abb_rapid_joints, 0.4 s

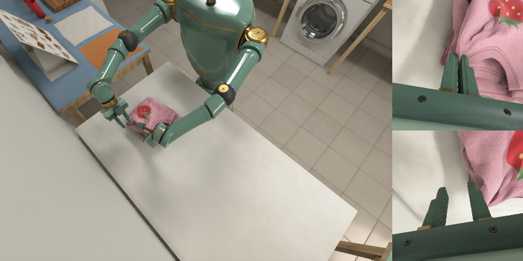R joints 97 10 -79 37 -111 93 88, 697 -84 127, 10 38 -92, -99 3 -10, 30. L joints 98 11 -97 36 -71 83 -98, 669 46 110, -3 -63 -78, -100 1 3, 4. Torso joints 249. Base. Camera 829 454 948, -33 -26 -91, -58 81 -2
T_ROB_R: MoveAbsJ [97.2,10.0,-78.5,37.3,-111.1,92.5,87.9], vmax, fine, tool0;
T_ROB_R: g_MoveTo 29.8;
T_ROB_L: MoveAbsJ [98.4,10.9,-97.3,36.2,-71.3,83.4,-98.2], vmax, fine, tool0;
T_ROB_L: g_MoveTo 3.6;
Set_torso [249.4];
Set_base [0.0,0.0,0.0];

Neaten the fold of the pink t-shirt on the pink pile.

T_ROB_L: MoveAbsJ [96.6,11.5,-96.2,34.9,-70.7,81.7,-100.5], vmax, fine, tool0;
T_ROB_L: g_MoveTo 0.0;
Set_base [0.0,0.1,0.0];
